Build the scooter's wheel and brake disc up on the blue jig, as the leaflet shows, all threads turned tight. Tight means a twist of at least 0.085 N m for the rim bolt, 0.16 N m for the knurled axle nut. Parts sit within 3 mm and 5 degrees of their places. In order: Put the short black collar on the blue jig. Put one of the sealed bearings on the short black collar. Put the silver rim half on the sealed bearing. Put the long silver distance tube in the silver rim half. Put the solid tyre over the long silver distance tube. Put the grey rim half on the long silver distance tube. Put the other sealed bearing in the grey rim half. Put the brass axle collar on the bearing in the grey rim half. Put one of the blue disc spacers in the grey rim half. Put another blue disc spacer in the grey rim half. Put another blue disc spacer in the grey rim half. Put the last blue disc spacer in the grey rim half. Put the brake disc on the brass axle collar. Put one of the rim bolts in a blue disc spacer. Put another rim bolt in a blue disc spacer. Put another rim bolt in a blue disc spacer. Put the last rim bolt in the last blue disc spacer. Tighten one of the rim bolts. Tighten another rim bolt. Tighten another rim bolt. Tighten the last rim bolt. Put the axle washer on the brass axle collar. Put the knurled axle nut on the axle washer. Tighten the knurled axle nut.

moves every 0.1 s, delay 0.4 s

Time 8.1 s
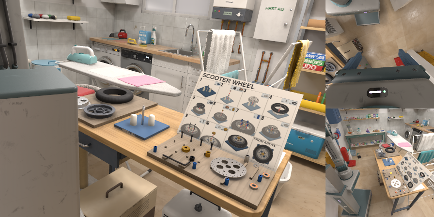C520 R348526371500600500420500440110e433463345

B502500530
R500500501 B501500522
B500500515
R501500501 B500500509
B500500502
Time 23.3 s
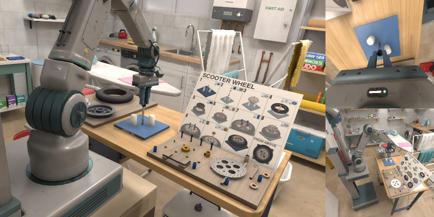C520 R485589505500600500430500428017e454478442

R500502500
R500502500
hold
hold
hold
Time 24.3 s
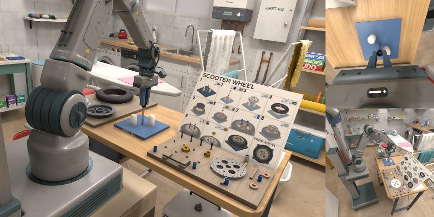C520 R485590505500600500442500419017e455478442

R500532501
R500527500
R500521500
R500513500
R500507500
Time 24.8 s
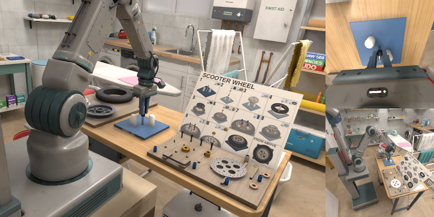C520 R485603505500600500442500419017e458483448

hold
R500503500
hold
hold
R500503500500500500510
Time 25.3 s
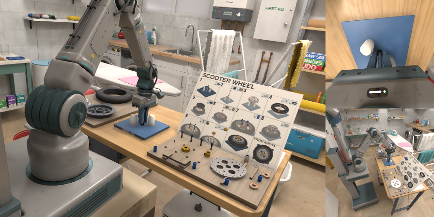C520 R485612505500600500442500419017e460487453

R500503500500500500508
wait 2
R500494500
R500483500e493492494
R500469500
R500456500
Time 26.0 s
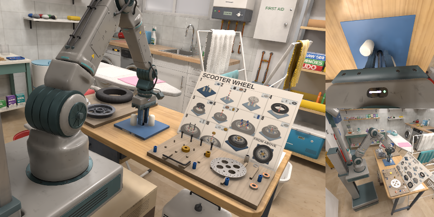C520 R485613505500600500442500419025e460488453

R501452499
R502456498500501500500
R509466492499502500511
R520476481499504500500
R532486468500505500500
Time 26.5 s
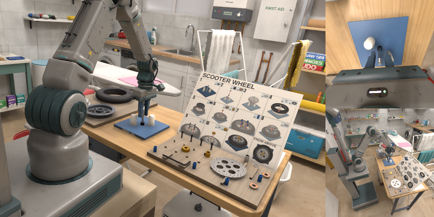C520 R485601505500600500442500419025e457482448

R541495458500505500500
R546502454500504500500
R548506453500504500500
R547509452500504500500
R547511452499504500500e518502492
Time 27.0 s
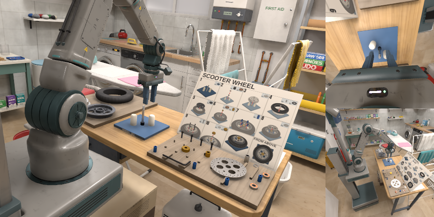C520 R492585498500600500438500422036e456475436

R547512452499504500500e520505494
R547512452500505500500e523506493
R547511452500505500500
R547511453500504500500
R547512453500504500500
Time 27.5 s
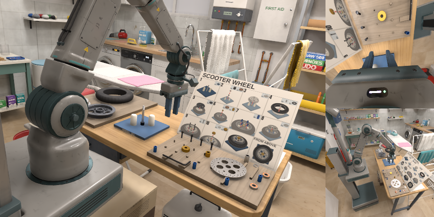C520 R516588473500600500432500426036e465474428

R548512452500505499500
R548511452500505499500
R547511453500504500500
R547512453500504500500
R547512452500505499500e534521488
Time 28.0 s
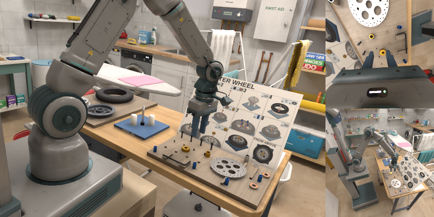C520 R540594449499600500427500432036e479478424

R544512455500505499500
R540512460500504499500
R531513468500504500500
R520514479500503500500
R510512491
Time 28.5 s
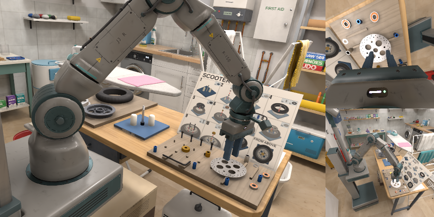C520 R565600424499600500421500438036e497487417

R504506497499501499500
hold
hold
hold
R500502499
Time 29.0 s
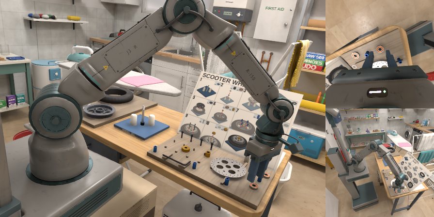C520 R579607410499600500418500443036e508497411

R499506498
R499512498
R500516499
R500513500
R500506500
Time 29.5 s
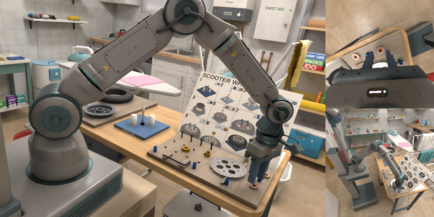C520 R579607409500600500418500443036e509497412

hold
hold
R500500500500500500464
hold
hold
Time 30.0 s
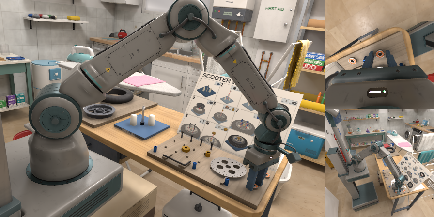C520 R579613409500600500418500443036e511499412

hold
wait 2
R499489501500498500500
R496478503500496500500
R487468513501495500500
R476465524500494500500
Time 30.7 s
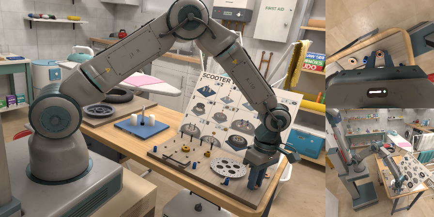C520 R579613409500600500417500443024e511499412

R466467535500492500500
R459472542500492500500e462472515
R455479545500492501500
R454484547500493501500
R453488548500493501500
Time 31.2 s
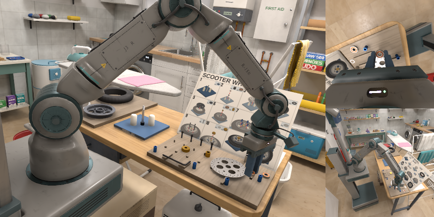C520 R574602414500600500421500438024e503491412

R453490547500492500500
R453492547500492500500
R453493548500492500500
R453495548500493501500
R452496548500492501500
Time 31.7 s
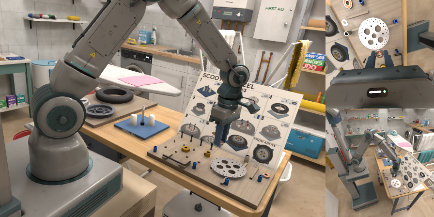C520 R552591437500600500431500428024e484479419

R453496548500492500500
R453497548500492500500e479498514
R453498548500493501500e480500516
R452498548500493501500
R453498548500493500500
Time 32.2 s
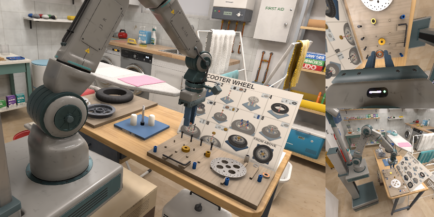C520 R527588461500600500442500419024e471474424

R454498547500492500500
R457498544500492500500
R462498538501492500500
R472498529501494500500
R481499519500496501500
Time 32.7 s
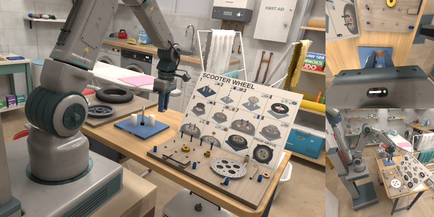C520 R503587486500600500453500412024e461474431

R490500510500498501500
hold
hold
hold
R501507500
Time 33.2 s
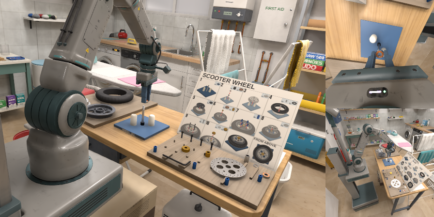C520 R485586504500600500464500407024e456477439

R501514501
R500514501
R500508500
R500503499
R501502498
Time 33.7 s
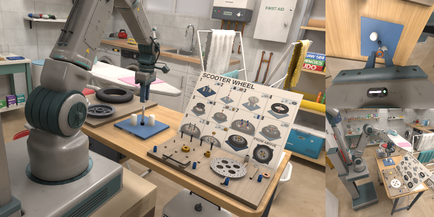C520 R485587505500600500464500407024e456477439

R501501500
R501501501
R500501501
R500503500
hold
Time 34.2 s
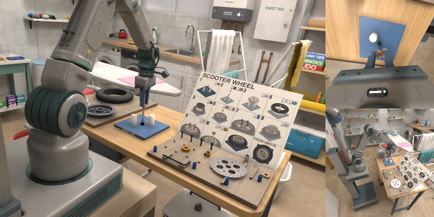C520 R485591505500600500464500407024e457478441

hold
hold
R500509500
R500520500
R500531500
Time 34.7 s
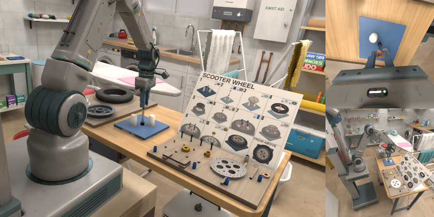C520 R485592505500600500464500407024e458479442

R500534500
R500531500
R500525500
R500516500
R500508500
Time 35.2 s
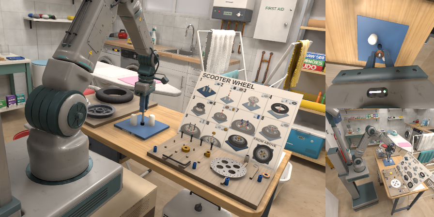C520 R485599505500600499464499407024e459482446

R500503500
hold
hold
R500502500500500500510
R500502500500500500509
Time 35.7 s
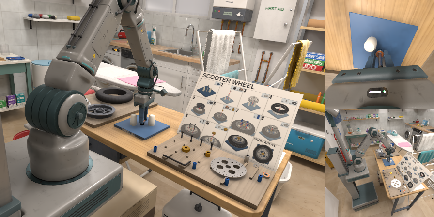C520 R485610505500600500464500407024e462486451

hold
hold
R500493500
R500482500e492491492
R500468500
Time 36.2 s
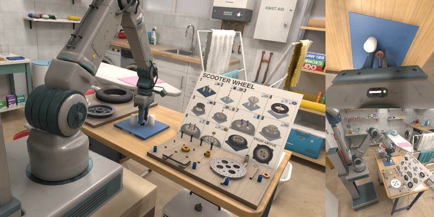C520 R485611505500600500464500407033e462487451

R500456500
R499453501500499500500
R495459501500497500500
R484470507500495500537
R469482514500493500500
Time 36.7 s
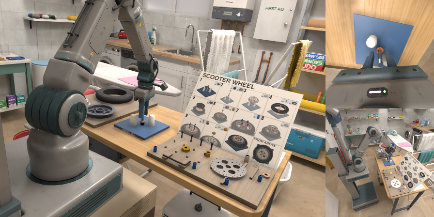C520 R485602505500600500464500407033e459483448

R455493522500491500500
R445501526499491500500
R439508528499491500500
R438512529500491500500
R438514528501491500500
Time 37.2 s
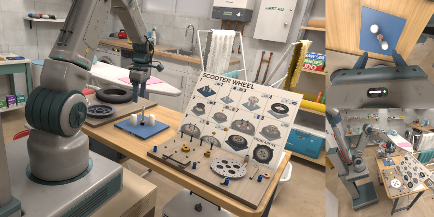C520 R476585509500600500472500404070e454477440

R439515528501491500500e475517524
R439516528500491500500e473520526
R439516529500491500500e474523526
R439515529500491500500e474525525
R439515528501491500500e473528525
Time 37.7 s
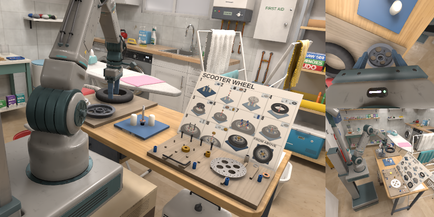C520 R445590524500600500488500401070e445482449

R441515527501491501500e473529523
R447514524500491501500
R457511520500492500500
R469508515501493500500
R482504509
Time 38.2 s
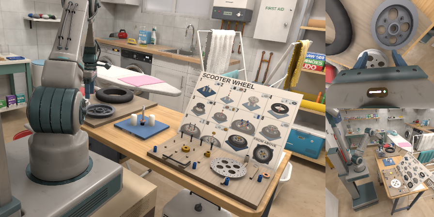C520 R413598538500600500504500400070e431494463

R493501503
hold
R500500500500499500500
hold
hold
